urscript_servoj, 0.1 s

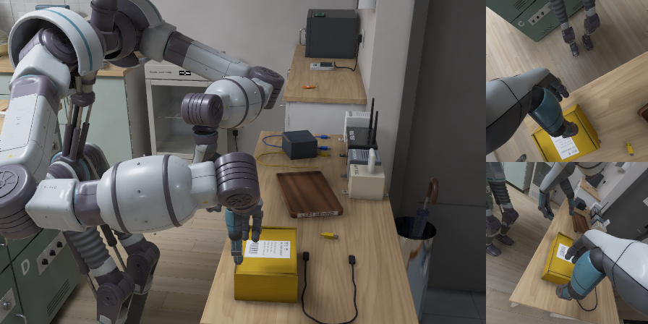R joints 57 59 -34 93 102 -88 -72, 630 -386 176, 1 0 -100, -5 100 0, 69, tips 21 13 153, 30 102 154, 5 103 154. L joints 86 9 -84 110 66 -99 -70, 514 -162 171, 65 11 -75, 73 18 66, 70, tips 21 -13 154, 30 -103 155, 6 -103 155. Torso joints 515. Base. Camera 931 -1297 820, -29 86 -42, 95 31 0
servoj([0.9885, 1.0345, -0.5886, 1.6153, 1.7795, -1.5292, -1.2509]) # right
rq_move(107) # right
set_thumb([0.021, 0.013, 0.153]) # right
set_index([0.030, 0.102, 0.154]) # right
set_middle([0.005, 0.103, 0.154]) # right
servoj([1.5070, 0.1558, -1.4623, 1.9271, 1.1446, -1.7323, -1.2218]) # left
rq_move(105) # left
set_thumb([0.021, -0.013, 0.154]) # left
set_index([0.030, -0.103, 0.155]) # left
set_middle([0.006, -0.103, 0.155]) # left
set_torso([0.515])
set_base([0.000, 0.000, 0.0000])

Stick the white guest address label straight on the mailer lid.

servoj([0.9934, 1.0428, -0.5833, 1.5985, 1.7839, -1.5469, -1.2663]) # right
rq_move(105) # right
set_index([0.030, 0.103, 0.154]) # right
set_middle([0.006, 0.103, 0.154]) # right
rq_move(104) # left
set_middle([0.006, -0.104, 0.155]) # left
set_base([0.000, 0.000, -0.0001])
